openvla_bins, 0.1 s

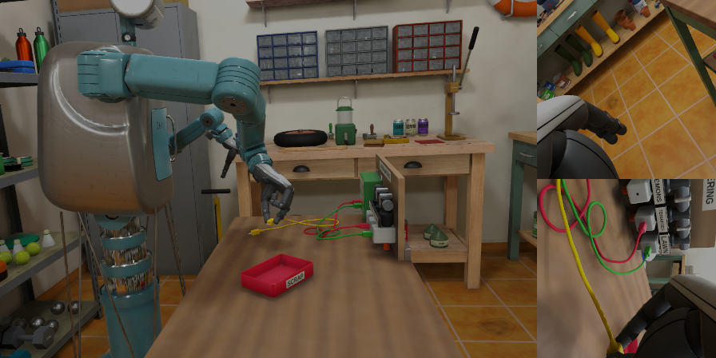R 9 94 1039, -23 88 -42, 91 4 -41, 1, tips 15 36 124, 16 59 126, 7 45 63. L -101 -12 1526, -5 98 19, -100 -4 -5, 96, tips 15 12 123, 21 -106 124, 4 -106 125. Base. Camera 371, -6 -98 -20

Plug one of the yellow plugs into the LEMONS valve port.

129 126 128 128 122 127 0 128 128 128 128 128 128 128 128 128 128 128 128 128 128 128 255 128 128 128 128 128 128 128 128 128 128 128 128
